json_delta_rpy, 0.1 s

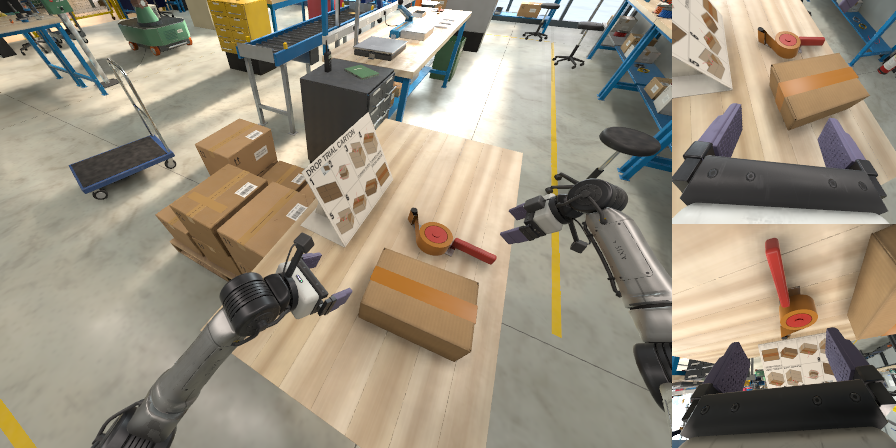R 558 -575 189, 38 34 -86, -67 74 0, 94. L 481 -48 239, 37 -78 -51, -90 -43 0, 94. Base. Head -12 50. Camera 237 -14 706, 63 -13 -77, -21 -98 0

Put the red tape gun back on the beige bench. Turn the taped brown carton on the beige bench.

{"base": {"forward": -11.6, "left": -14.6, "turn_left": -2.2}}
